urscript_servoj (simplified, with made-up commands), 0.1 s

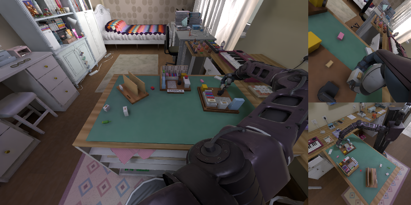R joints 47 104 -74 55 117 -38 -9, 252 -753 56, -1 -1 -100, 72 -70 0, 25, tips 13 20 104, 19 57 106, 6 57 105, -9 36 47, -18 35 43. Torso joints 534. Base. Head -38 46. Camera 102 -64 470, 55 -42 -72, -62 -79 -1
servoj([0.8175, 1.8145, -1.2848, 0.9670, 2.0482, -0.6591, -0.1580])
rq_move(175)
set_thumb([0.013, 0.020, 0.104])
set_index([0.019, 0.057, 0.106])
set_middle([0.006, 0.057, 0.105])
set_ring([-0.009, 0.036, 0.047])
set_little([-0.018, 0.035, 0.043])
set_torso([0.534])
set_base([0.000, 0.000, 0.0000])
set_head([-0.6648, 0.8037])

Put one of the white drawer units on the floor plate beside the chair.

servoj([0.8147, 1.8110, -1.2778, 0.9660, 2.0406, -0.6611, -0.1519])
rq_move(222)
set_thumb([0.014, 0.034, 0.101])
set_index([0.019, 0.051, 0.104])
set_middle([0.006, 0.051, 0.102])
set_little([-0.018, 0.036, 0.043])
